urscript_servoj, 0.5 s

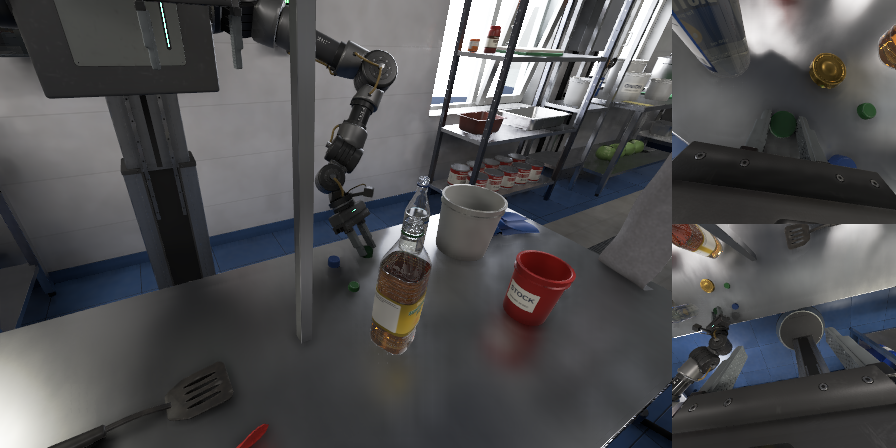R joints 140 -16 -120 87 -44 50 -160, 448 91 473, 0 0 -100, 0 -100 0, 110. L joints 57 58 -118 103 1 -58 -56, 469 441 21, 58 27 -77, 42 -91 0, 35. Torso joints 846. Camera 1049 5 533, -74 43 -52, 48 88 5
servoj([2.4442, -0.2711, -2.0986, 1.5209, -0.7744, 0.8677, -2.7868]) # right
rq_move(0) # right
servoj([0.9916, 1.0078, -2.0572, 1.7986, 0.0149, -1.0163, -0.9812]) # left
rq_move(174) # left
set_torso([0.846])

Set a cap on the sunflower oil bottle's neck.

servoj([2.4432, -0.2713, -2.1003, 1.5190, -0.7740, 0.8686, -2.7885]) # right
servoj([1.1619, 1.0895, -1.9463, 1.9597, -0.3534, -0.9999, -0.8663]) # left
rq_move(255) # left
